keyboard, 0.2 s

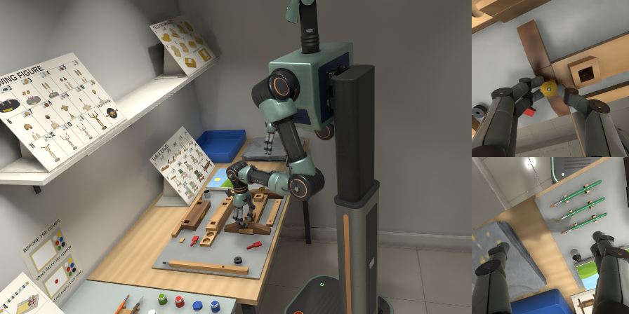R 86 830 1837, 0 100 0, -64 0 -77, 126, tips 0 -75 146, 12 74 147, -12 74 147. L -95 928 1344, 0 100 0, 67 0 74, 18, tips 0 18 145, 12 -18 146, -12 -17 146. Base. Camera 992, -6 42 90, 99 15 0

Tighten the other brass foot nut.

L> s1 e24 x15
